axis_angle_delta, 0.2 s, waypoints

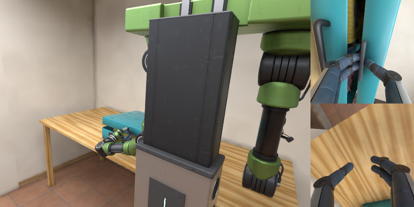R 486 -246 208, 9 0 -100, -94 34 -8, 38, tips 0 -28 146, 12 27 147, -12 27 147. L 288 568 139, 98 0 -21, 21 0 98, 3, tips 0 10 144, 12 -10 146, -12 -10 146. Base. Camera -574 -208 636, 81 54 -23, 57 -82 6

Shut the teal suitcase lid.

right position: -0.1 0.0 0.0; rotation: 0.46 -0.89 -0.03 0.1; gripper: 3.8; thumb: 0.0 0.0 0.0; index: 0.0 0.0 0.0; middle: 0.0 0.0 0.0
left position: -0.4 -0.2 -1.8; rotation: 0.04 -0.92 -0.40 1.3; gripper: 0.0; thumb: 0.0 -1.0 -0.5; index: 0.0 1.3 -0.7; middle: 0.0 1.3 -0.6
base: 0.0 0.0 0.0
